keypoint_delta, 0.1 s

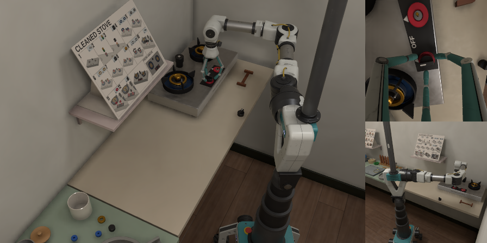R 140 1331 1682, 0 100 0, 38 0 -93, 50, tips 0 -32 199, 27 15 200, -27 16 199. Base. Camera 1434, 0 70 71, 100 0 0

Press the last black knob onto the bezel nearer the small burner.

R511467487498501505502501497t500498500i502501500m498501500 B500500500
